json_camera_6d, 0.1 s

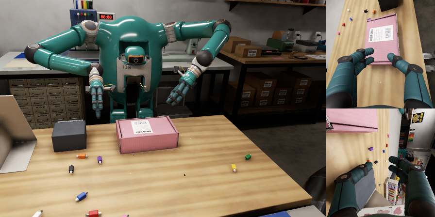R -262 8 946, 21 78 -59, 17 -62 -77, 36, tips 0 -27 146, 12 26 147, -12 26 147. L 33 -34 1006, -62 78 -7, -24 -11 96, 30, tips 0 24 146, 12 -23 147, -12 -23 146. Base. Camera 564, 5 -90 -43
{"right": {"position": [-0.262, 0.008, 0.946], "rotation": [0.963, -0.062, 0.262, 0.168, -0.619, -0.767], "gripper": 0.036, "thumb": [0.000, -0.027, 0.146], "index": [0.012, 0.026, 0.147], "middle": [-0.012, 0.026, 0.147]}, "left": {"position": [0.033, -0.034, 1.006], "rotation": [-0.744, -0.617, -0.257, -0.244, -0.107, 0.964], "gripper": 0.030, "thumb": [0.000, 0.024, 0.146], "index": [0.012, -0.023, 0.147], "middle": [-0.012, -0.023, 0.146]}, "base": [0.000, 0.000, 0.000]}

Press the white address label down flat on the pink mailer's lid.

{"right": {"position": [-0.262, 0.010, 0.947], "rotation": [0.963, -0.064, 0.260, 0.167, -0.618, -0.769], "gripper": 0.037, "thumb": [0.000, -0.027, 0.145], "index": [0.012, 0.026, 0.147], "middle": [-0.012, 0.026, 0.147]}, "left": {"position": [0.077, -0.047, 1.016], "rotation": [-0.743, -0.618, -0.259, -0.242, -0.112, 0.964], "gripper": 0.036, "thumb": [0.000, 0.028, 0.146], "index": [0.012, -0.026, 0.147], "middle": [-0.012, -0.026, 0.146]}, "base": [0.000, 0.000, 0.000]}
